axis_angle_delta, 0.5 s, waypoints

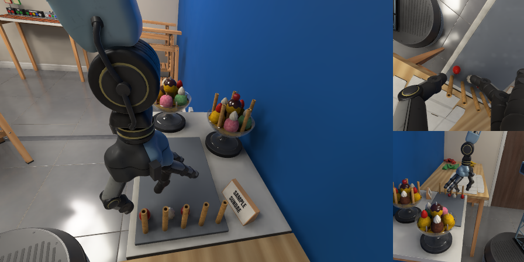R 552 -169 94, 2 0 -100, 97 25 2, 53, tips 0 -39 176, 30 125 157, 0 37 178, -30 124 157. Camera 508 -415 462, 44 68 -59, 88 -46 12

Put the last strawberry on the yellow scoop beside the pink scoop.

position: -0.2 -0.5 -1.1; rotation: -0.33 -0.53 -0.79 0.1; thumb: 0.0 0.1 0.0; index: 0.0 0.0 0.0; middle: 0.0 -0.1 0.0; ring: 0.0 0.0 0.0
